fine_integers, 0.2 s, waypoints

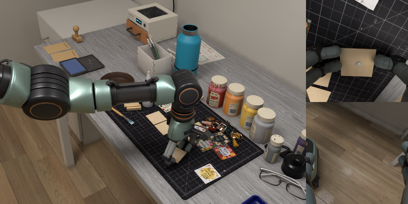R 395 -345 744, 30 83 -46, 95 -21 24, 126, tips 0 -75 146, 12 74 147, -12 74 147. L 587 508 758, 1 -1 -100, -43 -90 0, 44, tips 0 32 130, 12 -29 130, -12 -29 130. Camera 607 -136 1444, -12 78 -61, 98 18 3
39471,-34490,74414,-17164,-15921,-12629,12610,0,-7487,14559,1151,7362,14674,-1151,7362,14674,58750,50796,75779,30591,-6988,243,4362,0,3186,12998,1152,-2893,13029,-1151,-2879,13046

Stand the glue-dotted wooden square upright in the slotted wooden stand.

39453,-34480,74428,-17167,-15924,-12638,12610,0,-7487,14560,1151,7360,14675,-1152,7360,14675,59008,51687,78185,30502,-6637,1070,2859,0,2885,12912,1151,-2679,12979,-1151,-2703,13020
